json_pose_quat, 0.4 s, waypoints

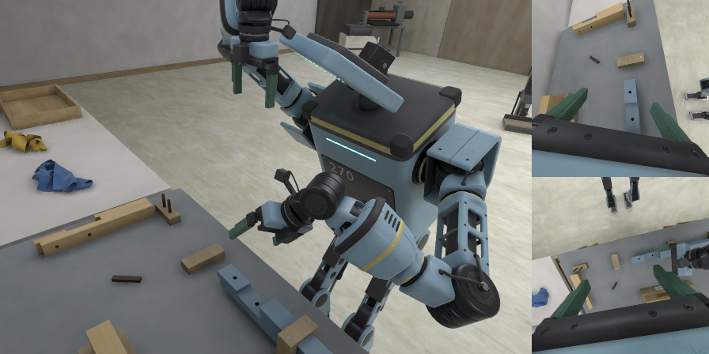R 419 -102 485, 0 0 -100, 0 100 0, 110. L 521 51 222, 25 -61 -75, -87 20 -45, 110. Base. Camera 922 543 742, -56 -66 -50, -77 63 4
{"right": {"position": [0.419, -0.102, 0.485], "rotation": [0.000, -0.001, 1.000, 0.000], "gripper": 0.110}, "left": {"position": [0.521, 0.051, 0.222], "rotation": [0.077, 0.529, -0.771, 0.345], "gripper": 0.110}, "base": [0.000, 0.000, 0.000]}

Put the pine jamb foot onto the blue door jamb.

{"right": {"rotation": [0.001, -0.001, 1.000, 0.000]}, "left": {"position": [0.497, -0.037, 0.204], "rotation": [-0.006, 0.423, -0.841, 0.338]}}
